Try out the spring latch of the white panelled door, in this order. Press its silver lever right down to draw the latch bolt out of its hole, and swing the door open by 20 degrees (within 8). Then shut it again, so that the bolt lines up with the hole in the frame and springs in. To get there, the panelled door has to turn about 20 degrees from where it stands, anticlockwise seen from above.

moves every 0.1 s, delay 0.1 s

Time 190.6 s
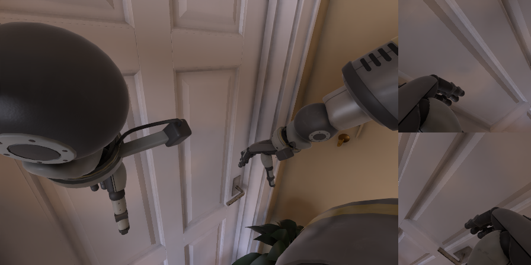C525 R538573340500600500443500582080t513490603i518589604m503590605r489590602l476588586e588476277 L468550296500600500557500418080t513510603i518411604m503410605r489410602l476412586e410489246

hold
R500505503t500503501i500497501m500496500r500496500l500497501
R500512507t500507501i500493501m500493500r500493500l500495503
R500523515501500501500t500510501i500490501m500490500r500490500l500493504
R499535523502500502500t500511500i500489500m500489500r500490500l500494503
R498543529502500502500t500511500i500490500m500489500r500489500l501494503
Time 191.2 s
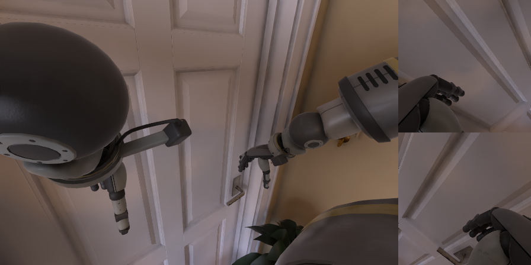C525 R538580345499600501443499582070t513498605i518580606m503581605r490581602l476582589e596485283 L468550296500600500557500418080t513510603i518411604m503410605r489410602l476412586e410489246

R499546532502500501500t500504500i500499500m500499500r500494500l501495502
R499547532503500501500t501519499i500491500m500494500r500495500l500493502
R498547530503500501500t500503500i500498500m500498500r500499500l500499500
R497547529503500501500t500501500i500497500m500495500r500498500l500499500
R496548527503500502500l500499500
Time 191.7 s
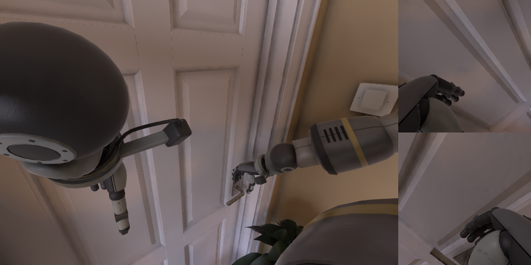C525 R537605361497600505443494582046t513513605i518570606m503572605r490572602l477575592e606517300 L468550296500600500557500418080t513510603i518411604m503410605r489410602l476412586e409489246

R494546524
R493541519502500501500r500499500
R495531513l500499500
R496520508
R497510504
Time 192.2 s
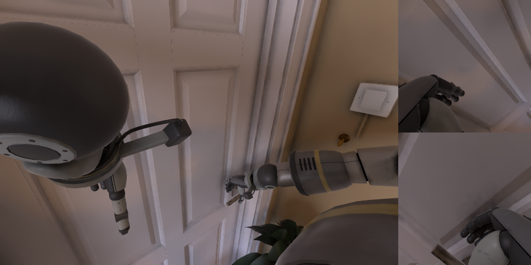C525 R535626372495600508443490582049t513509605i518571606m503570605r490571602l477572592e604543308 L468550296500600500557500418080t513510603i518411604m503410605r489410602l476412586e409489246

hold
hold
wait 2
R501505500t500501500i500499500m500498500r500498500l500498500
R501511501t500504500i500496500m500495500r500495500l500495500
R501519501m500495500
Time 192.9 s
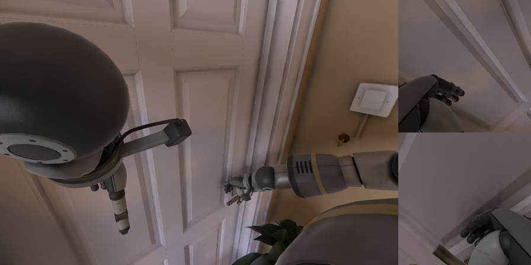C525 R534628372495600508443490582049t513509605i518571606m503570605r490570602l477572592e603546309 L468550296500600500557500418080t513510603i518411604m503410605r489410602l476412586e410489246

R501523501t500504500i500496500m500495500r500495500l500495500
R500525501t500504500i500495500m500495500r500495500l500495500
R499524501t500504500i500495500m500495500r500495500l500495500
R499524501t500504500i500494500m500495500r500495500l500495500
R500524501501500500500t500504500i500494500m500495500r500495500l500495500
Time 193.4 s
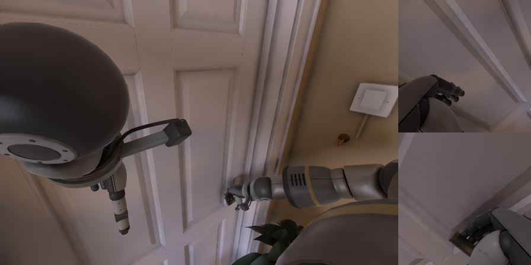C525 R534640373495600508443490582035t513515605i518564606m503562605r490563602l477563592e601555309 L468550296500600500557500418080t513510603i518411604m503410605r489410602l476412586e410489246

R500522501501500499500t500505500i500494500m500495500r500495500l500495500
R501520502502500497500t500505500i500493500m500495500r500495500l500495500
R503516503505500493500t500505500i500493500m500495500r500495500l500495500
R505513503508500489500t500505500i500493500m500495500r500495500l501500500
R507512503510500486500t500505500i500493500m500494500r500495500l500502500
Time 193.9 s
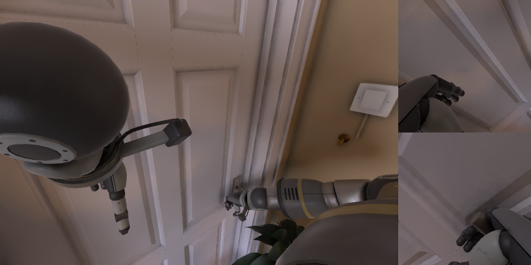C525 R535650374500599512443490581020t513521605i518554606m503554606r490555602l477556592e598565309 L468550296500600500557500418080t513510603i518411604m503410605r489410602l476412586e410489246

R508512504510500486500t499505500i500493500m500494500r500495500
R508512504510501486500t499506500i500493500m500494500r500495500l500501500
R509511505510501486500t500506499i500494499m500494499r500494500
R509511505510500486500t500506500m500494500r500494500
R510510505510500486500t500505500m500496500r500495500
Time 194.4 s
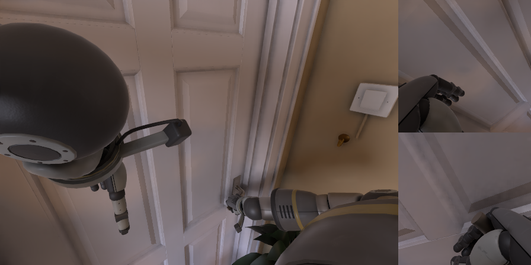C525 R539655378524592530440490580003t512529605i518544606m503546605r490547602l477558592e596573307 L468550296500600500557500418080t513510603i518411604m503410605r489410602l476412586e410489246

R511510506510500485500t500504500
R512509506510500485500
R512508506509500486500t501511496i499494498m500497498l500499500
R512508506509500487500t503523489i499487494m500494496
R510506505507500490500t504526486i498484493m501493496l500498500e494508500
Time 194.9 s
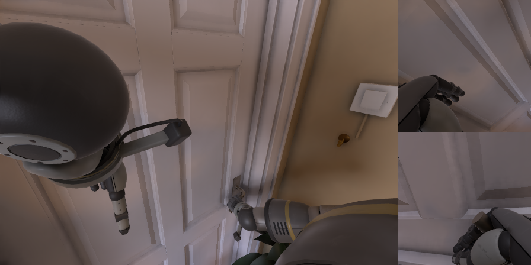C525 R544658381546577545438492578000t513534605i518543605m503541605r490542602l477558592e592581305 L468550296500600500557500418080t513510603i518411604m503410605r489410602l476412586e410489246

R508505503505500493500t503516493i500489496m501496498
Rt502505498i502494498m500499500
Rt501499500i501498499m499500500
hold
Rt500501499
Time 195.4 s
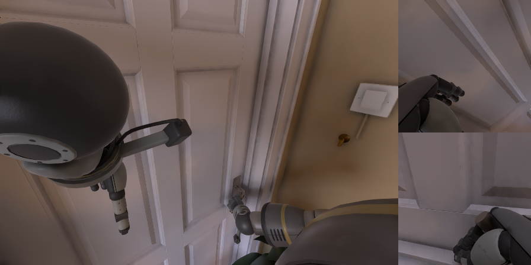C525 R546658383553569550437492577000t512535604i518541605m503541605r490542602l476556592e590583306 L468550296500600500557500418080t513510603i518411604m503410605r489410602l476412586e410489246

hold
R505505503
R503504506500499500500i500501500
R499504513500497499500
R495503521501496498500
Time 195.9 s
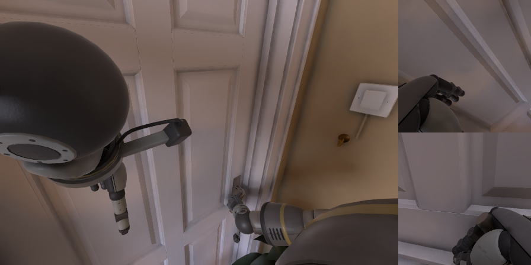C525 R545658384552569550436493577000t512533604i518540605m503541605r490542602l476556592e590583306 L468550296500600500557500418080t513510603i518411604m503410605r489410602l476412586e410489246

R489503528501495499500m500498500r500496500
R484503535500494499500
R480503540500493500500
R477503542500492500500
R475503542500492499500t501504499l500499500
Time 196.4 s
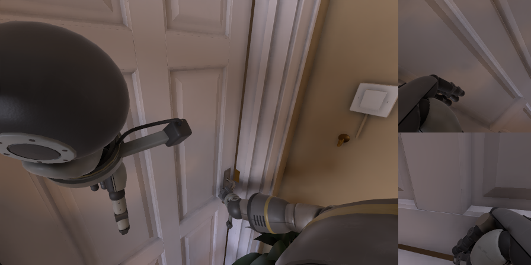C525 R536658401547568556428492569000t511533604i518540605m503539605r490538603l476556592e580587311 L468550296500600500557500418080t513510603i518411604m503410605r489410602l476412586e410489246

R474503542500492499500
R473503540500492500500
R474503537501492500500
R478503532501493499500l501499500
R482502526501494499500
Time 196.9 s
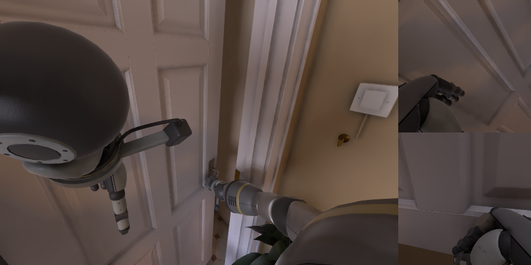C525 R520658421538568562419493558000t512533604i518540605m503539605r490538602l476555592e557590320 L468550296500600500557500418080t513510603i518411604m503410605r489410602l476412586e410489246

R489502518501496500500
R496503511500497500500
R502503505
Ri500501500
hold
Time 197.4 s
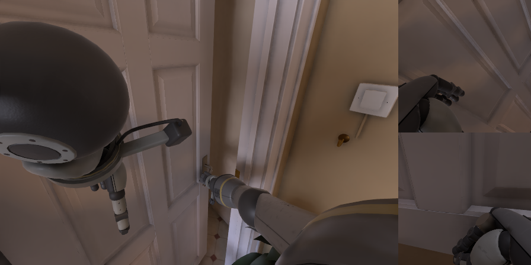C525 R514658427535568564416493553000t512533604i518540605m503539605r490538602l477554592e537587325 L468550296500600500557500418080t513510603i518411604m503410605r489410602l476412586e410489246

hold
R509502498501501499500
R513502494501502499500
R521503486501504500500e546504493
R528503478501505500500e554504489
R534503470501507499500
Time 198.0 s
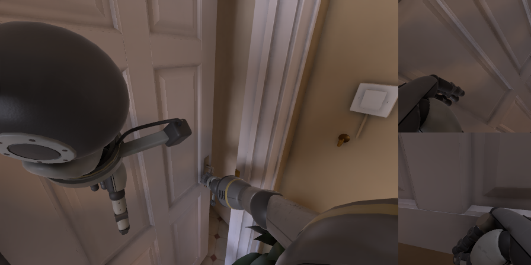C525 R517658424537568563418493556000t512533604i518540605m503539605r490538602l477554592e547588324 L468550296500600500557500418080t513510603i518411604m503410605r489410602l476412586e410489246

R537502464501508499500
R538502460501508500500
R537503459501508500500
R534503460501508499500
R530502462501508499500
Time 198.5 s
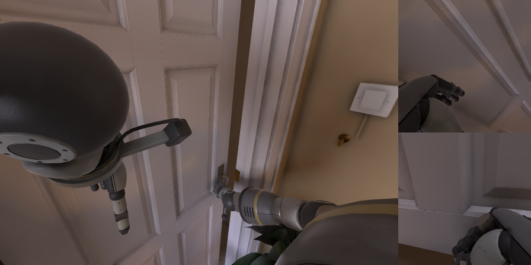C525 R533658404546568557426493567000t512533604i518540605m503539605r490538602l477554592e575588314 L468550296500600500557500418080t513510603i518411604m503410605r489410602l476412586e410489246

R525503468501507500500e525490488
R521503474500506500500e519491492
R516503481500505499500
R513503485500504500500
R509502486497503503500
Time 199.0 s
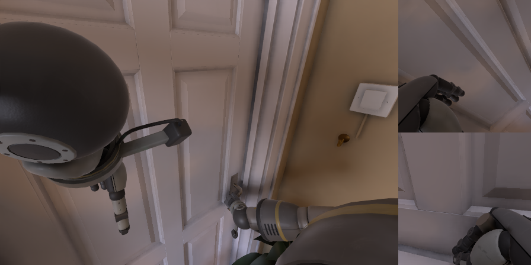C525 R544658388552568552434493575000t512533604i518540605m503539605r490538602l477554592e587584308 L468550296500600500557500418080t513510603i518411604m503410605r489410602l476412586e410489246

R506501485495503506500
R501499485492502511500
R498498486490501514500m500501500r500504500
R497497487490500515500
R496497488490499516500
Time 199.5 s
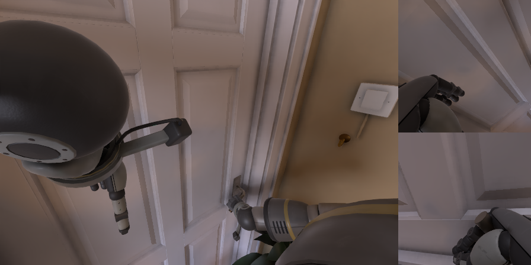C525 R543657380543580541439492579000t512533604i518540605m503540605r490539602l477554592e593578306 L468550296500600500557500418080t513510603i518411604m503410605r489410602l476412586e410489246

R496495489490499516500
R495494490490499516500m500498500r500499500
R495494491490499517500r500496500
R495493491490500517500
R496492492490500517500
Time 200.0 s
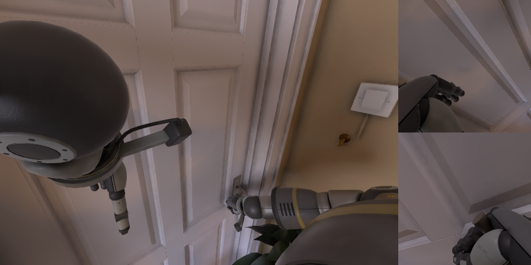C525 R538653375518595523441492581000t512534604i518541605m503540605r490541602l477555592e597569308 L468550296500600500557500418080t513510603i518411604m503410605r489410602l476412586e410489246

R496492492491500516500
R498493493493500513500
R499496495495501510500
R501499496498501506500
Ri500499500
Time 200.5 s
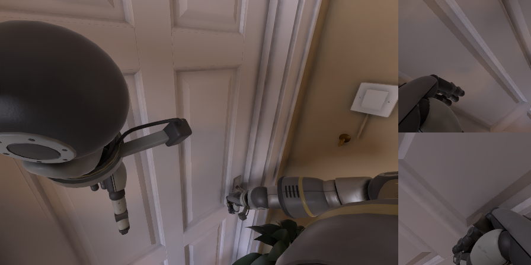C525 R534649372496600507443492582000t512534604i518541605m503540606r490538602l477555592e599562309 L468550296500600500557500418080t513510603i518411604m503410605r489410602l476412586e410489245

Rl500499500
hold
Rm500500499r500501500l500499500
R502500498t500495501i500506501m500508501r499508502l501502500
R502499498t500480502i501520503m498524503r498523502l499513501
R502497498t500471501i500529501m500530501r498533500l500519500
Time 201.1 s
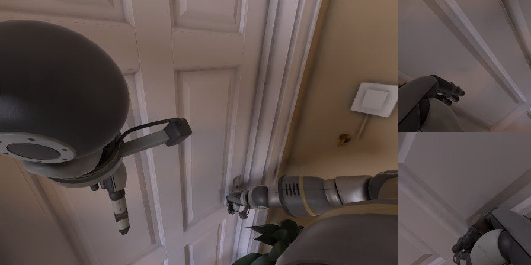C525 R534649372494600506443492582000t512534604i519543606m503541605r489540603l476556592e599561309 L468550296500600500557500418080t513510603i518411604m503410605r489410602l476412586e410489245

R502494499t500475500i499523499m501522499r500525499l498515499
R502492500t501486499i498515497m502512498r502512498l501507499
R502490501m501507498r502507499l502504498
R501487501i500503499
R500484501501500500500l501502499
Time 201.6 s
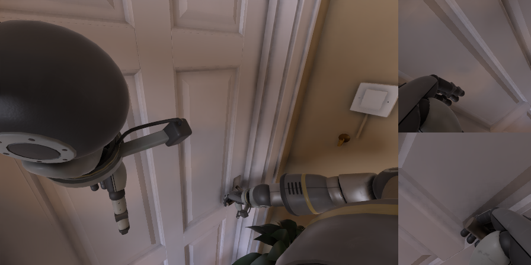C525 R534645372493600507444490582055t513505605i517573606m503572606r489571603l476576591e600559309 L468550296500600500557500418080t513510603i518411604m503410605r489410602l476412586e410489246

R500482501m500501500l500499501
R500480501501500500500
R500479500l500498501
R501479499
R502477497
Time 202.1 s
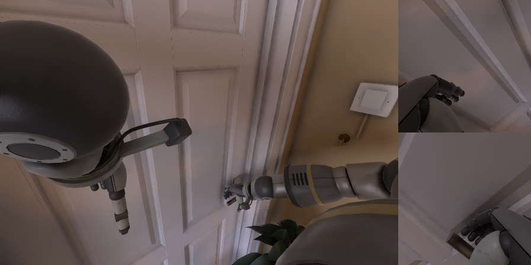C525 R534636372494599509444489582057t513504604i518574605m503574605r490574603l477577591e602552309 L468550296500600500557500418080t513510603i518411604m503410605r489410602l476412586e410489246

R504477495500500499500
R507479490
R510480485
R513482480
R516484478
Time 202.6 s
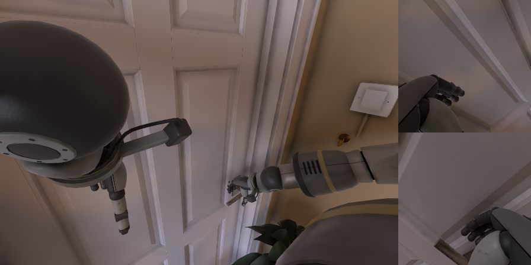C525 R537624368495599509444490582057t513504604i518574605m503574605r490574603l477576591e605538307 L468550296500600500557500418080t513510603i518411604m503410605r489410602l476412586e410489246

R518487475
R517489475
R514492480
R509495487
R505498494
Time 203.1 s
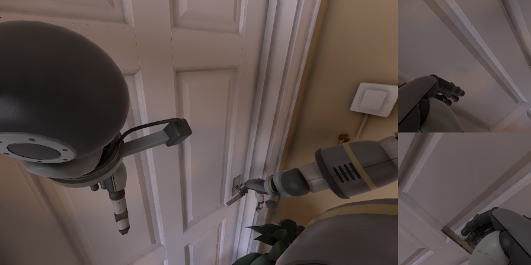C525 R546617356494599509444489582057t513504604i518574605m503574605r490574603l477576591e608523299 L468550296500600500557500418080t513510603i518411604m503410605r489410602l476412586e410489246

hold
hold
hold
hold
hold
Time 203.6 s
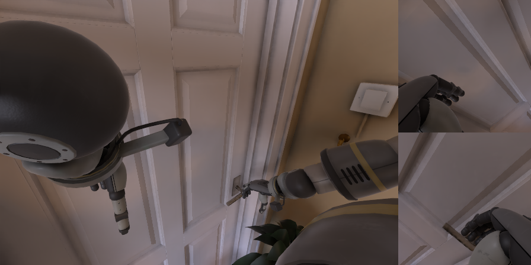C525 R547617355494599509444490582057t513504604i518574605m503574605r490574603l477576591e608522298 L468550296500600500557500418080t513510603i518411604m503410605r489410602l476412586e410489246

hold
hold
hold
hold
hold
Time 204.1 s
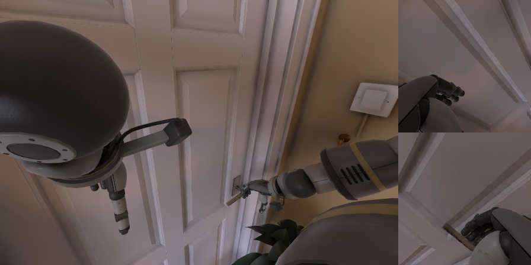C525 R547617355494599509444490582057t513504604i518574605m503574605r490574603l477576591e608522298 L468550296500600500557500418080t513510603i518411604m503410605r489410602l476412586e410489246

done
